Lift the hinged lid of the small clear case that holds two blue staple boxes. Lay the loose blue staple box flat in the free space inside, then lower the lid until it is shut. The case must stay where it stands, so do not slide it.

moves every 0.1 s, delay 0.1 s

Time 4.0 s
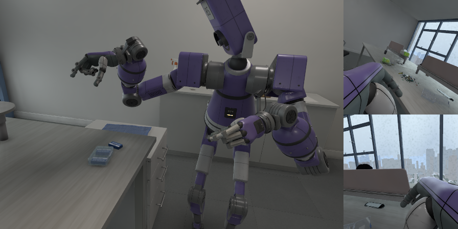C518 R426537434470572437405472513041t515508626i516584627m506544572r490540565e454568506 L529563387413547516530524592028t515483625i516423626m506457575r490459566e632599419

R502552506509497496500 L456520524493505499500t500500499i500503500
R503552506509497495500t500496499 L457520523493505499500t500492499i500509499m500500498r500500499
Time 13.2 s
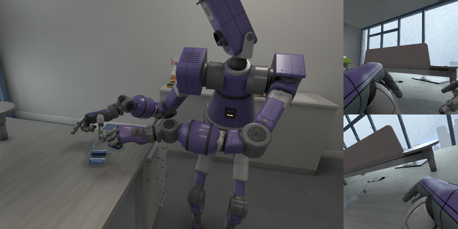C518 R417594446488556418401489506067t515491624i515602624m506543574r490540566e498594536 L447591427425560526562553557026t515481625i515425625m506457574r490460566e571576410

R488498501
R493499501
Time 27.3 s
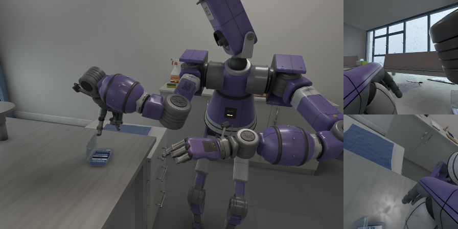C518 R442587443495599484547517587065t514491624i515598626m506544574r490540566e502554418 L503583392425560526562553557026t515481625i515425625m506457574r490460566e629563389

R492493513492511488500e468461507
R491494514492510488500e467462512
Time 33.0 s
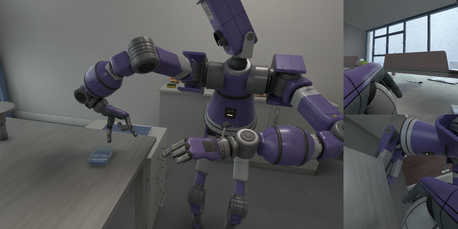C518 R454596447526588461590492542063t526493624i515598626m506544574r490540566e476514432 L503583392425560526562553557026t515481625i515425625m506457574r490460566e629563389

R495475544492500498500e482483525
R494476546492500498500t498497499e480482530
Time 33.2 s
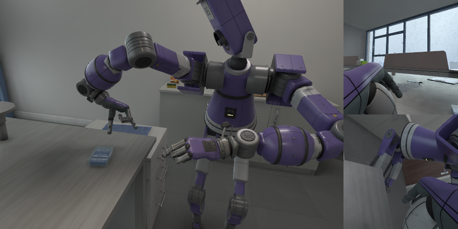C518 R453589457527585455590494542068t516489624i515601625m506544574r490540566e474510436 L503583392425560526562553557026t515481625i515425625m506457574r490460566e629563389

R494478544492500499500
R496484532494500499500
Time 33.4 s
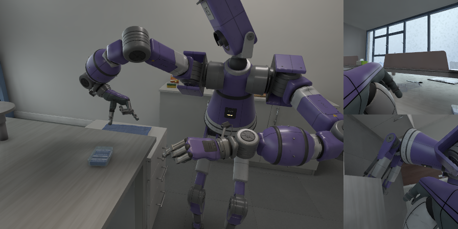C518 R452585465527583451590495542071t516488623i515605624m506544574r490540566e469506443 L503583392425560526562553557026t515481625i515425625m506457574r490460566e629563389

R498490520497500499500
R499495510
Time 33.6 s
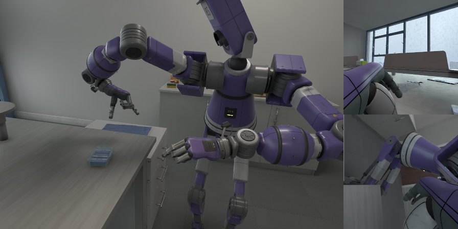C518 R451581473528580446591497542072t515488623i515605624m506544574r490540566e466504448 L503583392425560526562553557026t515481625i515425625m506457574r490460566e629563389

hold
R500500500500500500500
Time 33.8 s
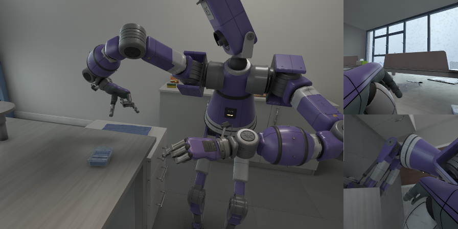C518 R451580475528579446590497543072t515488623i515605624m506544574r490540566e465504449 L503583392425560526562553557026t515481625i515425625m506457574r490460566e629563389

hold
hold
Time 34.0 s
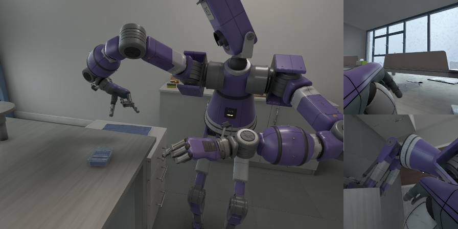C518 R451580475528579446590497543072t515488623i515605624m506544574r490540566e465504449 L503583392425560526562553557026t515481625i515425625m506457574r490460566e629563389

hold
hold
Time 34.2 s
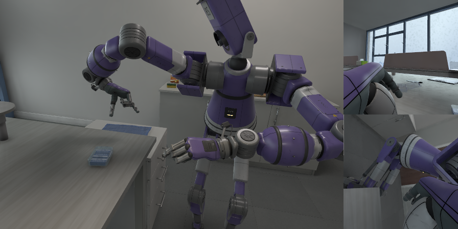C518 R451580475528579446590497543072t515488623i515605624m506544574r490540566e465504449 L503583392425560526562553557026t515481625i515425625m506457574r490460566e629563389

hold
hold
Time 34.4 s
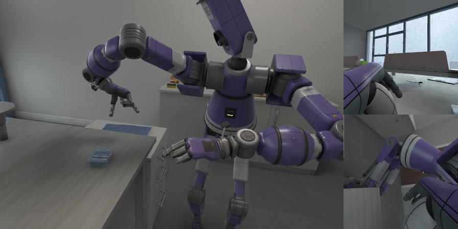C518 R451580475528579446590497543072t515488623i515605624m506544574r490540566e465504449 L503583392425560526562553557026t515481625i515425625m506457574r490460566e629563389

hold
hold
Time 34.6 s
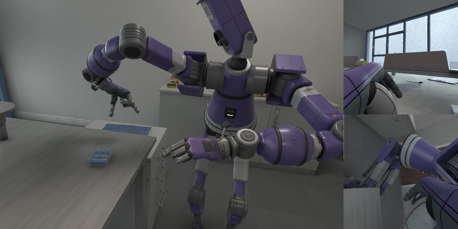C518 R451580475528579446590497543072t515488623i515605624m506544574r490540566e465504449 L503583392425560526562553557026t515481625i515425625m506457574r490460566e629563389

done
